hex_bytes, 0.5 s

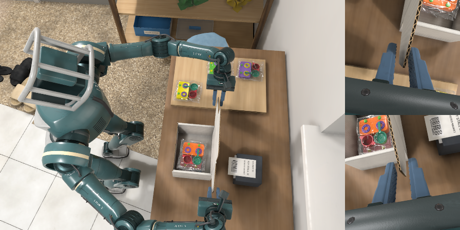R 113 1105 176, 8 72 69, 99 0 -11, 18. L 151 1123 543, -6 86 -50, -99 0 11, 19. Base. Camera 1319, -3 92 40, 100 3 0

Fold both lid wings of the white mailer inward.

7FB7F787B800800800D528007FA87B800800800D44800800800
